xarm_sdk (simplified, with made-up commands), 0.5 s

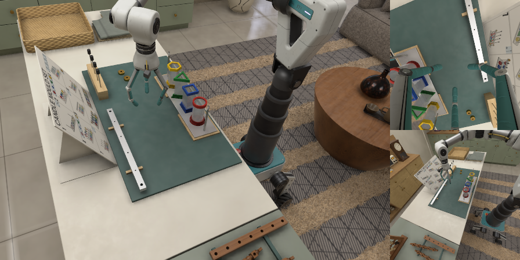R 609 -58 946, -1 0 -100, 67 -74 -1, 76, tips 0 -44 199, 39 22 200, -38 22 200. Base. Camera 881 711 1664, -37 -58 -73, -89 44 10
arm.set_servo_cartesian([609.3, -58.4, 945.6, -179.6, 0.3, 42.0])
arm.set_gripper_position(369)
arm.move_thumb(0.0, -44.3, 199.2)
arm.move_index(38.6, 22.0, 199.5)
arm.move_middle(-38.5, 22.0, 199.7)
base.move(0.0, 0.0, 0.0)

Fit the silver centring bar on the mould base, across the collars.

arm.set_servo_cartesian([709.4, 0.4, 874.4, -180.1, -0.3, 80.0])
arm.set_gripper_position(370)
arm.move_thumb(0.0, -44.0, 199.2)
arm.move_index(38.9, 22.2, 199.5)
arm.move_middle(-38.8, 22.2, 199.8)
base.move(0.0, 0.2, 0.0)
